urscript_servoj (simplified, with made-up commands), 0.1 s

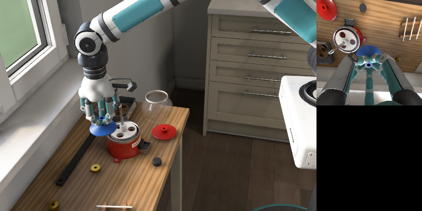R joints -7 40 80 0 60 -28, 685 78 188, 1 1 -100, 82 57 1, 13, tips 0 -14 145, 12 -4 145, 8 11 145, -9 13 145, -15 -4 145. Torso joints 654. Base. Camera 384 862 801, 14 -81 -57, -99 -14 -4
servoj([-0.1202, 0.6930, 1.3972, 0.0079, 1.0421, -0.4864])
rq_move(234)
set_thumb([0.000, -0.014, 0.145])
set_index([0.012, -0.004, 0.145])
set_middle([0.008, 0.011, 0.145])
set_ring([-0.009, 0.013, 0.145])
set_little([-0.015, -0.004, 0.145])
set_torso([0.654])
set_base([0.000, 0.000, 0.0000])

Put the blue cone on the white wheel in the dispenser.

servoj([-0.0581, 0.6152, 1.4489, 0.0044, 1.0734, -0.5460])
rq_move(255)
set_thumb([0.000, 0.005, 0.132])
set_index([-0.011, 0.006, 0.128])
set_middle([-0.005, -0.009, 0.128])
set_ring([0.005, -0.011, 0.126])
set_little([0.010, 0.003, 0.128])
